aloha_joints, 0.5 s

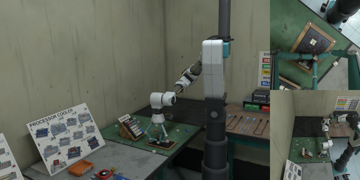R joints 45 41 -93 124 43 -83 2, 348 -89 12, 0 0 -100, 10 99 0, 18, tips 0 -15 167, 13 8 167, -14 8 167. Torso joints 505. Base. Camera -156 1266 724, 42 -88 -24, -91 -42 -6
[0.781, 0.715, -1.620, 2.158, 0.755, -1.452, 0.040, 0.10, 0.000, -0.015, 0.167, 0.013, 0.008, 0.167, -0.014, 0.008, 0.167, 0.505, 0.000, 0.000, 0.000]

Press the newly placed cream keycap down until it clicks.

[0.775, 0.704, -1.623, 2.143, 0.748, -1.447, 0.040, 0.01, 0.000, -0.005, 0.167, 0.006, 0.004, 0.167, -0.006, 0.004, 0.167, 0.505, 0.000, 0.000, 0.000]
